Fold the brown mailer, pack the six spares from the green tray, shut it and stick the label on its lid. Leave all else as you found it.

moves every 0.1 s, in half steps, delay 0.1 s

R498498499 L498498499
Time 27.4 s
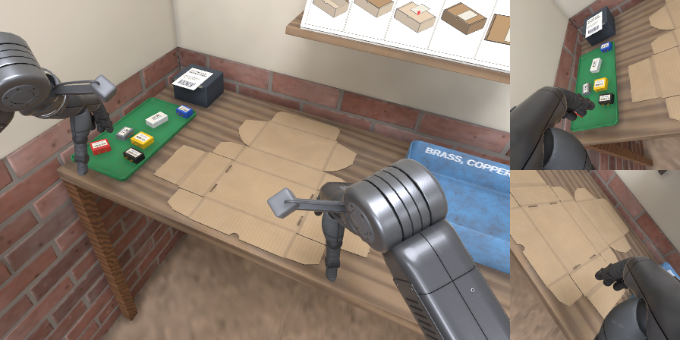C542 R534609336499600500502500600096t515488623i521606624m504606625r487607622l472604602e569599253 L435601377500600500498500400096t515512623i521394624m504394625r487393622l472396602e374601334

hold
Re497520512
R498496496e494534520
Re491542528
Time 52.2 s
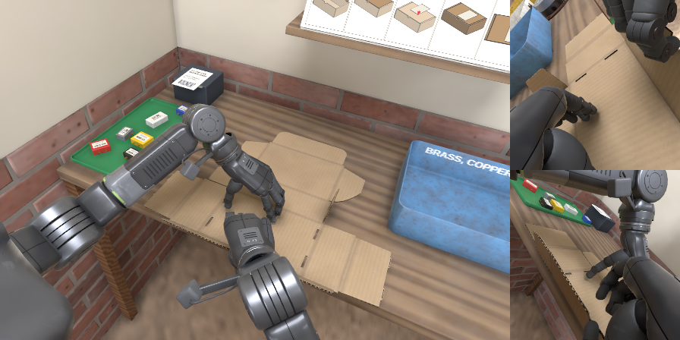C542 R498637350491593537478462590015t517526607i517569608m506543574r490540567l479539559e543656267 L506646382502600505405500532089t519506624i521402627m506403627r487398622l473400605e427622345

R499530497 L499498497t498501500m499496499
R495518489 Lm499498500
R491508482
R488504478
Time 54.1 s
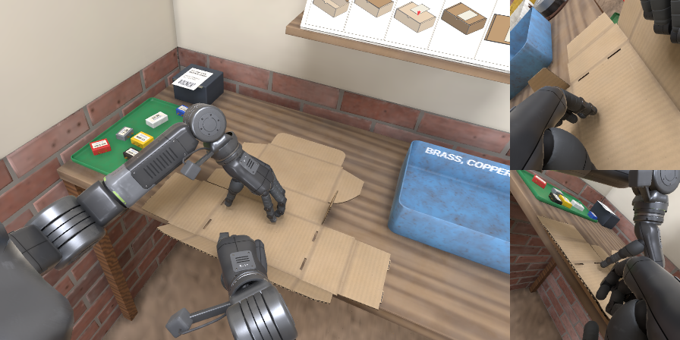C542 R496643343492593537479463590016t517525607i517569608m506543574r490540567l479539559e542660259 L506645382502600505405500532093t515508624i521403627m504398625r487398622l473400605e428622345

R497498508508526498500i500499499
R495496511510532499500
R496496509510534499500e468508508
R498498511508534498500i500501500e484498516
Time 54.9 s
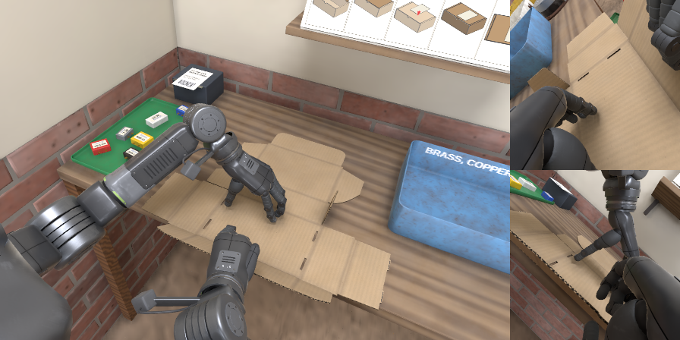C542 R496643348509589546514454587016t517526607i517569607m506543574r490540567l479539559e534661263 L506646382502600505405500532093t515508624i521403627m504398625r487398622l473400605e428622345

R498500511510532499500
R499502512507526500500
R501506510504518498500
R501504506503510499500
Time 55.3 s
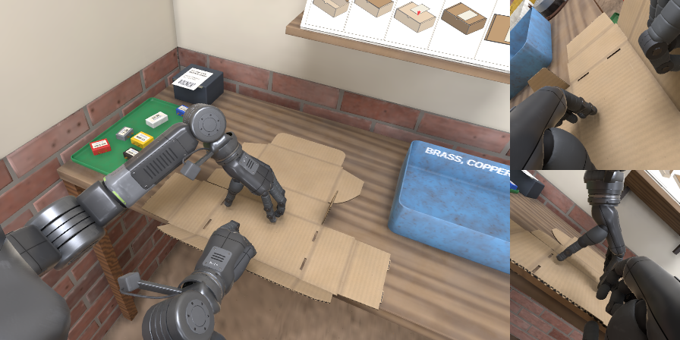C542 R496642351520585548532448579016t517526607i517569607m506543574r490540567l479539559e526662266 L506645382502600505405500533093t515508624i521403627m504398625r487398622l473400605e428622344

hold
hold
Rt501503500i500497500
Rt501505500i501495500
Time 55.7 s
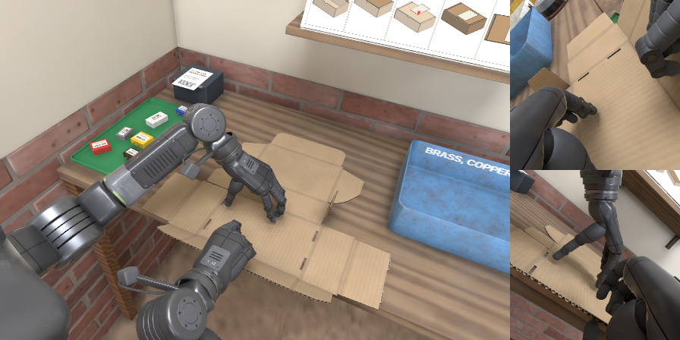C542 R496643351522585548536447577016t517526607i517569607m506543574r490540567l479539559e525662266 L506645382502600505405500533093t515508624i521402627m504398625r487398622l473400605e428622344

hold
Ri500495500
Ri500495500
Rt500501500i500495500
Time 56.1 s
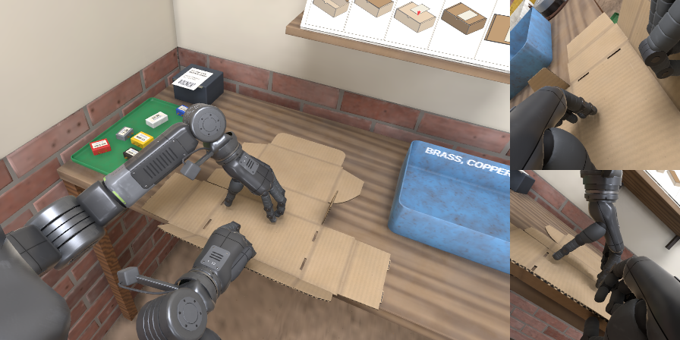C542 R496643351522585548535447577009t518530607i518564608m506543574r490540567l479539559e525662266 L506645382502600505405500532093t515508624i521402627m504398625r487398622l473400605e428622345

Rt500502500i501495500
Rt500503500i501495500
Rt500504500i501495500
Rt500504500i500495500
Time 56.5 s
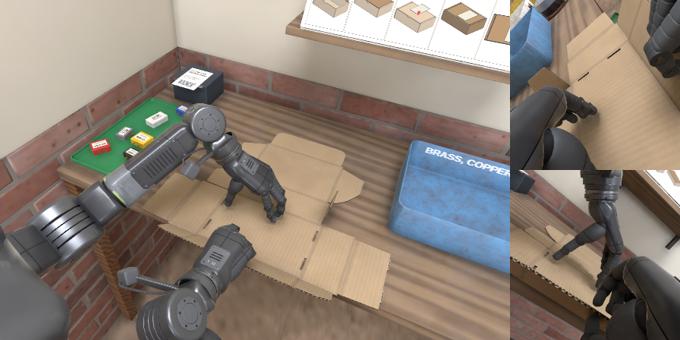C542 R496643351522585548535447577004t518532607i519558608m506543574r490540567l479539559e525662266 L506645382502600505405500532093t515508624i521402627m504398625r487398622l473400605e428622344

Rt500504500i500495500
Ri500496500
Rt500500499i500499499r500500499
Rt500504496i501495496m500500498r500500498l500500499
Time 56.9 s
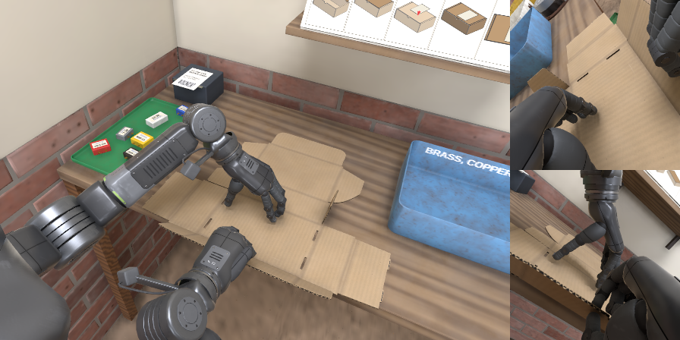C542 R496643351522585548535447577000t518536607i519553608m506543574r490540567l479539559e525662266 L506645382502600505405500532093t515508624i521402627m504398625r487398622l473400605e428622345

Rt501510493i502490493m500500497r500500497l501500497
Rt502514491i503488491m500500497r500500497
Rt502513492m500500497r500500497l501501497
Rt501515492i502487492m500500497r500500497l501500498
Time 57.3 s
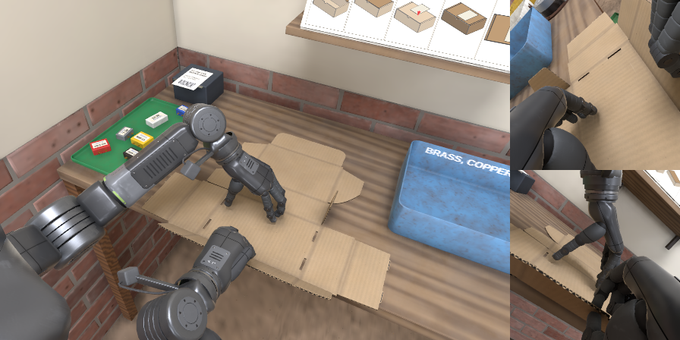C542 R496643352522585548535447577000t518536605i520551606m506543571r490540563l479539557e525662266 L506645382502600505405500532093t515508624i521402627m504398625r487398622l473400605e428622345

Rm500500497r500500497l500500498
Rt502515492m500500497r500500497l500500498
Rm500500497l500500498
R497500493m500500497r500501497l500501498
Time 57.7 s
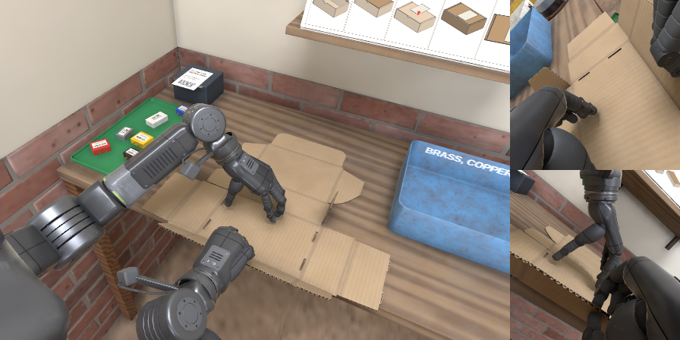C542 R496643351522585549535447577000t518537606i520551607m506544568r490540560l479540554e525662266 L506645382502600505405500532093t515508624i521402627m504398625r487398622l473400605e428622344

R494502487
R492502483m500500497l500501498
R491500482r499501498
R492500483
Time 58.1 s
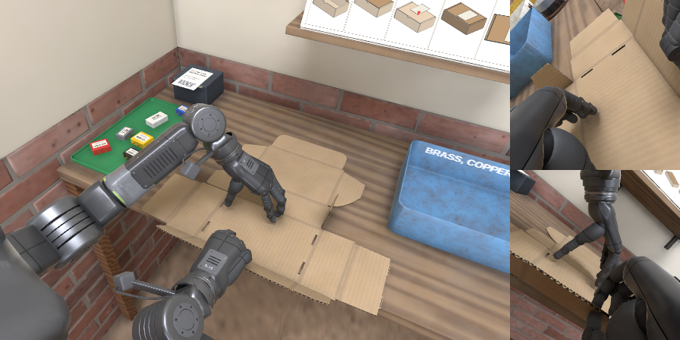C542 R495643349522584549535446577000t518537606i520551607m506544564r490541557l479541552e524663265 L506645382502600505405500532093t515508624i521402627m504398625r487398622l473400605e428622344

R494500484m500501499r500501499l500501499
R496500488
Rr500502499
hold
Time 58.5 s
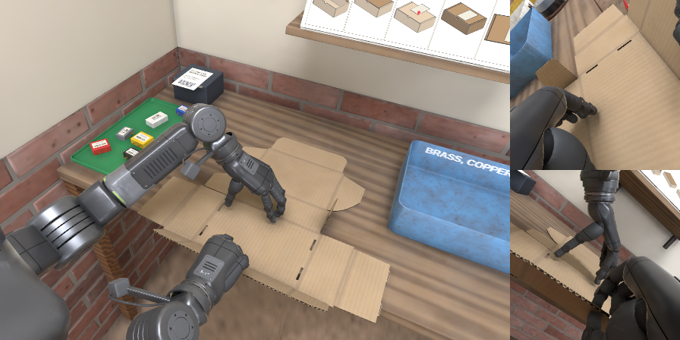C542 R494643347522584549535446577000t518537606i520551607m506545563r490542556l478542551e524663264 L506645382502600505405500532093t515508624i521402627m504398625r487398622l473400605e428622344

hold
Rt501507496i501493496r500499500 L502504497500502500500
Rt500501500i500499500 L502512497500504500500
Rt500499500i500501500 L502518497500506500500
R500500500498498499500t500498500i500502500 L502516497
